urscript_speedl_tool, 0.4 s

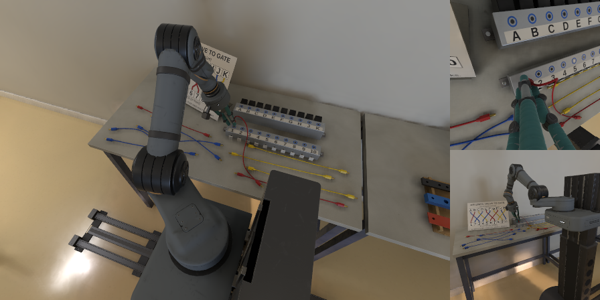R 29 728 666, 38 92 6, 90 -39 19, 17. Base. Camera 801, 0 82 57, 100 0 0

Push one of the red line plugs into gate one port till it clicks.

speedl(in_tool([0.000, -0.009, 0.023, 0.00, 0.00, 0.00]), a=5)
rq_move(255)
set_base([0.000, 0.000, 0.000])
